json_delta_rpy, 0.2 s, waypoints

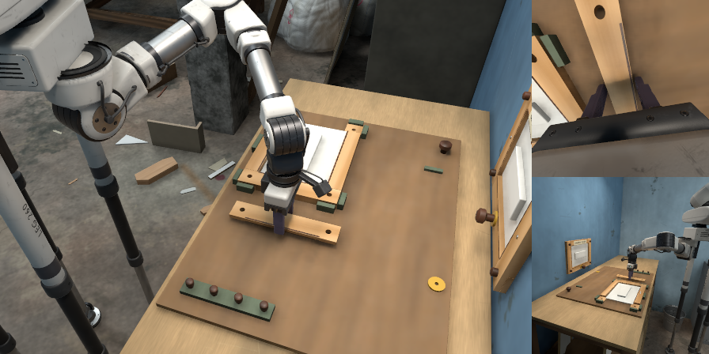R 617 -40 877, 0 0 -100, -25 -97 0, 51. Base. Camera 652 -685 1594, -8 73 -68, 100 9 -2

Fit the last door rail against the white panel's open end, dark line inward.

{"arm": {"position": {"x": -0.1, "y": 0.0, "z": -0.1}, "rotation": {"roll": 0.5, "pitch": -0.3, "yaw": 0.0}, "grip": 0.29}, "base": {"forward": 0.1, "left": -0.6, "turn_left": 0.0}}
